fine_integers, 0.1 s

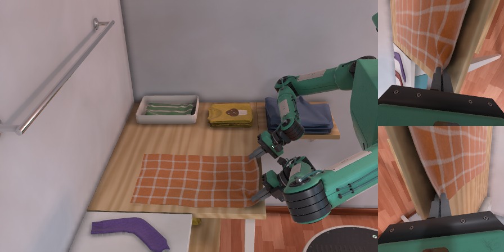R 519 -113 802, 75 0 -67, 67 0 75, 2. L 512 149 802, 75 0 -66, -66 -1 -75, 2. Base. Camera 571 1303 1807, 12 -85 -51, -99 -11 -6
51931,-11333,80157,17200,17243,7718,192,51221,14854,80154,-17303,17063,-7771,197,0,0,0

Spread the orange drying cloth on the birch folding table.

51929,-11337,80152,17207,17250,7710,0,51213,14859,80152,-17310,17070,-7761,122,2,2,0
